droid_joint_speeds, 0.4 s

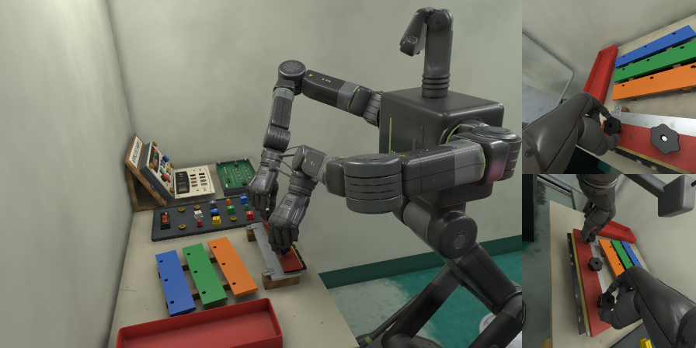R joints 117 45 -130 119 73 -30 36, 432 -119 94, 0 0 -100, 68 73 0, 16, tips 15 25 124, 15 67 125, 7 44 70, -9 40 62, -21 39 56. L joints 96 18 -103 111 62 -101 129, 437 61 93, -1 0 -100, -80 -60 1, 16, tips 15 -25 124, 16 -69 125, 6 -44 68, -9 -40 60, -20 -39 54. Torso joints 312. Base. Camera 652 870 637, -19 -90 -38, -97 23 -7

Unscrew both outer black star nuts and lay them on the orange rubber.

[-0.27, 0.10, 0.33, -0.26, 1.11, -0.15, -1.74, 0.99, 0.000, 0.000, 0.000, 0.000, 0.000, 0.000, 0.000, 0.000, -0.007, 0.000, 0.000, -0.006, -0.001, -0.001, -0.004, 0.13, -0.21, -0.13, -0.28, 0.44, -0.10, 0.58, 0.99, 0.000, 0.000, 0.000, 0.000, 0.000, 0.000, 0.000, 0.000, -0.008, -0.002, -0.002, -0.004, -0.002, -0.003, -0.005, 0.002, 0.000, 0.000, 0.000]
